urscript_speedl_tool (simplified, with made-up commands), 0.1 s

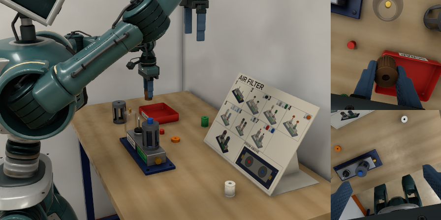R 79 197 1115, 0 100 0, 22 0 -98, 110. L -78 523 1549, -1 100 -1, -41 0 91, 29. Base. Camera 674, -1 36 93, 100 1 0

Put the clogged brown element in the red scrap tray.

right: speedl(in_tool([0.000, 0.000, 0.000, 0.00, 0.00, 0.00]), a=5)
right: rq_move(0)
left: speedl(in_tool([-0.151, 0.187, 0.108, 0.00, -0.01, -0.99]), a=5)
left: rq_move(255)
set_base([0.000, 0.000, 0.00])
